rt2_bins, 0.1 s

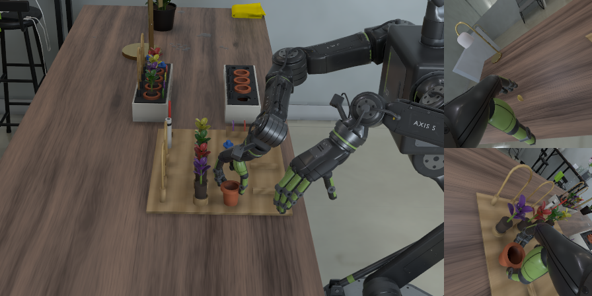R 502 69 62, 0 -1 -100, 74 -67 0, 49, tips 15 14 124, 24 78 125, 6 77 125, -10 40 61, -21 40 55. L 368 423 257, 0 0 -100, -96 -26 0, 96, tips 15 12 123, 21 -106 124, 4 -106 125, -13 -107 122, -28 -104 102. Base. Camera 576 1563 1008, -3 -87 -49, -100 1 3

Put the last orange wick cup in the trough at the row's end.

0 128 128 128 128 128 128 165 128 128 128 128 128 128 128 128 128 128 129 127 128 128 127 128 128 128 128 128 128 0 128 128 128 128 128 128 128 128 128 128 128 128 128 128 128 128 128 128
